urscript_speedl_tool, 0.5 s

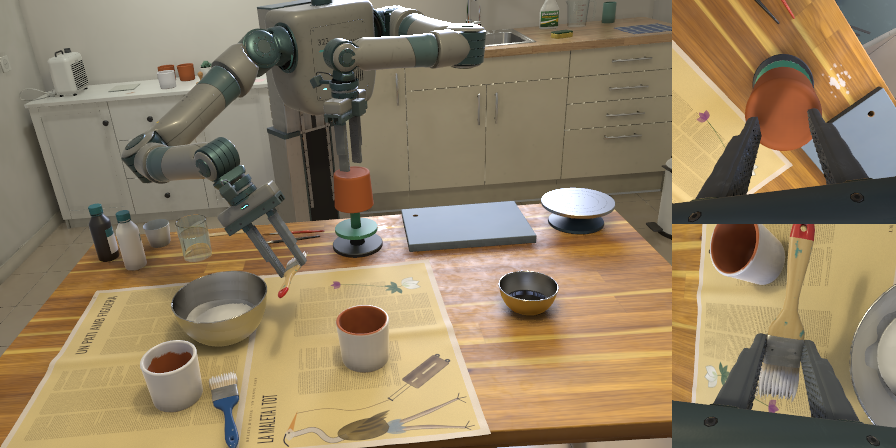R -145 588 1066, 48 85 -21, -87 49 2, 39. L -7 496 1397, 0 100 1, 50 -1 86, 52. Base. Camera 731, -4 43 90, 100 9 0

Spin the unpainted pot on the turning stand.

speedl(in_tool([-0.128, -0.030, -0.039, 0.55, 0.18, 0.19]), a=5) # right
rq_move(255) # right
speedl(in_tool([0.000, 0.000, 0.000, 0.00, 0.00, 0.00]), a=5) # left
rq_move(151) # left
set_base([0.000, 0.000, 0.000])
